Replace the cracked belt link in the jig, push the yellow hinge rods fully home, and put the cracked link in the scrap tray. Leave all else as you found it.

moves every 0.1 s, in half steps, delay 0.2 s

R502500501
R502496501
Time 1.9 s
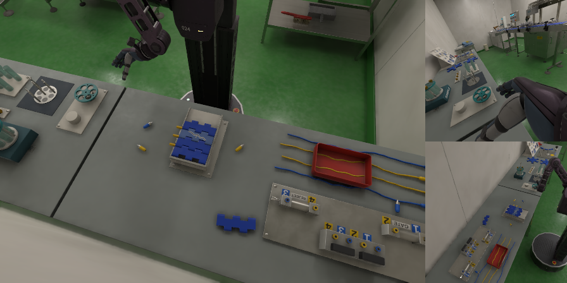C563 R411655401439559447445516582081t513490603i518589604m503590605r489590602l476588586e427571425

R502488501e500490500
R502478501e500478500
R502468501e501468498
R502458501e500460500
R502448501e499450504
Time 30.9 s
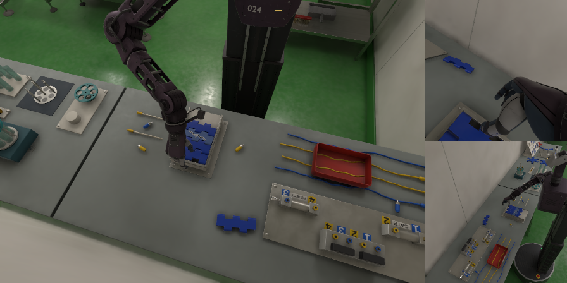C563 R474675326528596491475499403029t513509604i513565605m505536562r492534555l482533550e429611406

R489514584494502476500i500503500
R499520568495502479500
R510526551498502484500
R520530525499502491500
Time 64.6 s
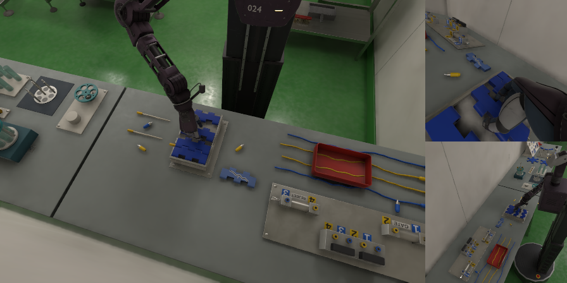C563 R483686355535594504499504400027t513514604i512570605m505537562r492534555l482533549e432615425

R507486542481532495500i500495500
R506494545479534494500
R506498545478536496500l501500501
R505498543480536496500e607516610
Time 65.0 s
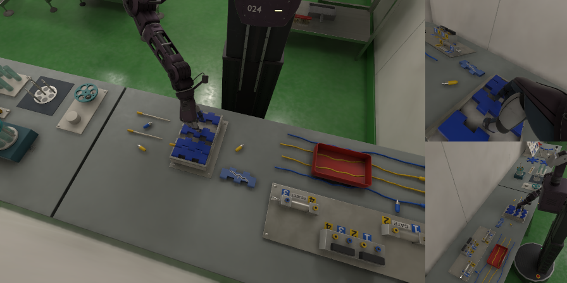C563 R484682362537591484479492403025t513514604i512565605m505537562r492534555l481533549e440617443

R506500541480536496500
R506500541481534495500
R506502541481532495500
R506504534482528495500
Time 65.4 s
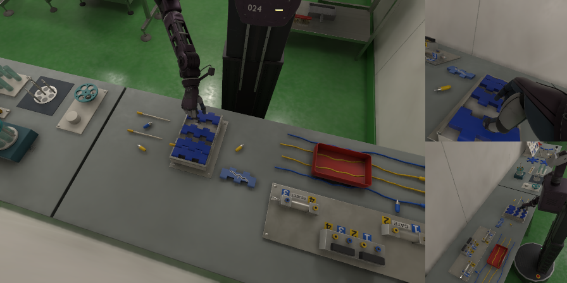C563 R485681369535588466459482411025t513514604i512565605m505537562r492534556l482533550e463619463

R505516526486522497500
R504532512492514499500
R500534496
R494522476
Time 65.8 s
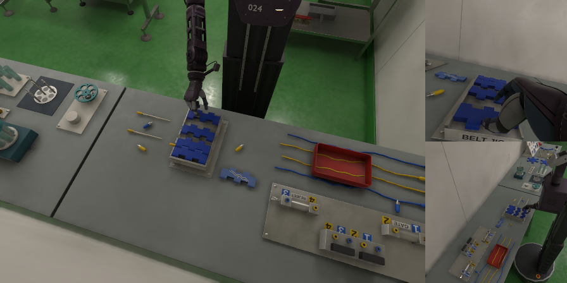C563 R485685374530583453446475420025t513514604i512565605m505537562r492534556l482533550e484620470

R490508464500502500500
R489502461
R491500462
R491498462
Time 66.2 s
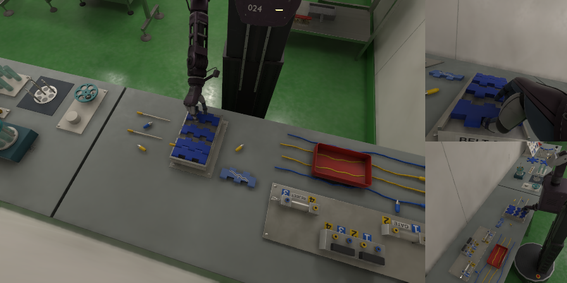C563 R483687369530583452445475421025t513514604i512565605m505537562r492534556l482533550e484624466

R495500470
R498500482
R500500494
hold
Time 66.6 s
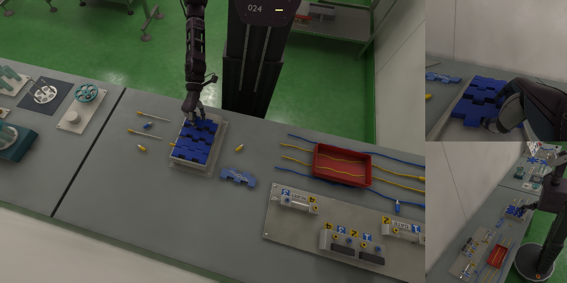C563 R482687364530583453445475421025t513513604i512565605m505537562r492534556l482533550e480627463

hold
R501500496
R500500494
R498500489
R497500486
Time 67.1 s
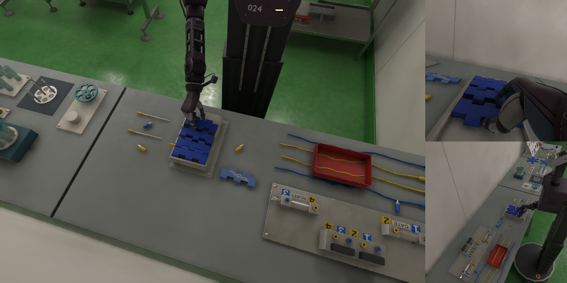C563 R482686364530583453445475421025t513514604i512565605m505537562r492534556l482533550e480627462

R498500484
R498500484
R498500484
R497500486
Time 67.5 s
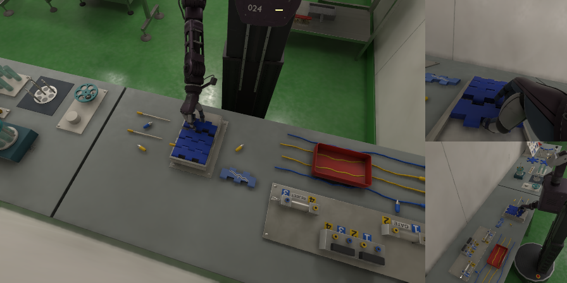C563 R481686361530583452445475421025t513513604i512565605m505537562r492534556l482533550e479628461

R499500487
R499500487
R499500485
hold
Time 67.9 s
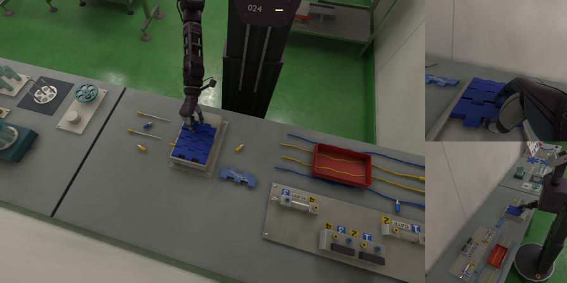C563 R480686359530583453445475421025t513513604i512565605m505537562r492534556l482533550e477629459

hold
Rt500502500
Rt500503500
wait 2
R504490506t500504500
R505478515
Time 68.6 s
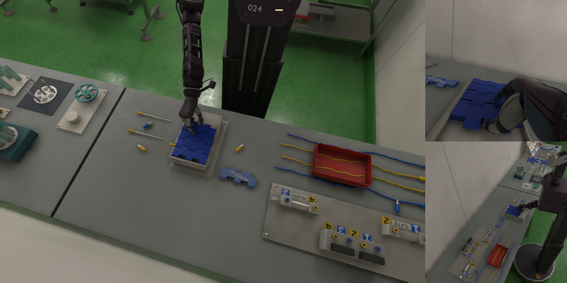C563 R480686358530583453445475421026t512512604i512565605m505537562r492534556l482533550e477629458

R506464513t501504500
R504460506t501500500
R504470500t500499500
R503486499t500498500
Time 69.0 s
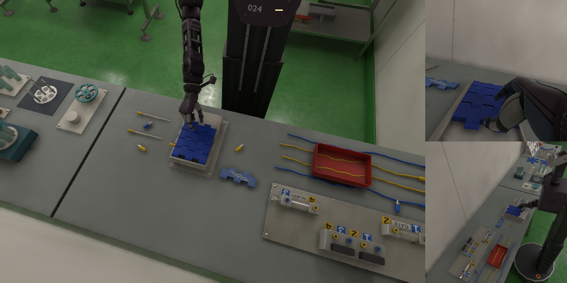C563 R481681360530583453445475421022t513516605i512565605m505537562r492534556l482533550e475626461

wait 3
Rt500499500i500501500
Rt500494501i500507501
Rt500485501i500515501
Rt500479499i500520499
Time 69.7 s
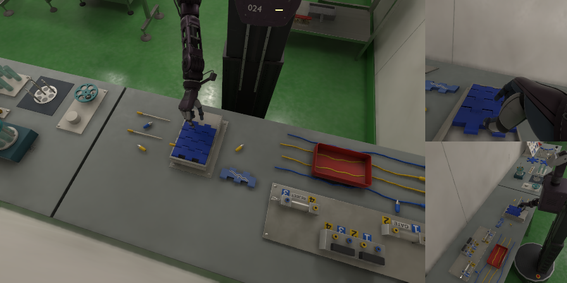C563 R481679360530583453445475421025t513514605i512566605m505537562r492534556l482533550e475625462

Rt500481498i500517498
hold
hold
hold
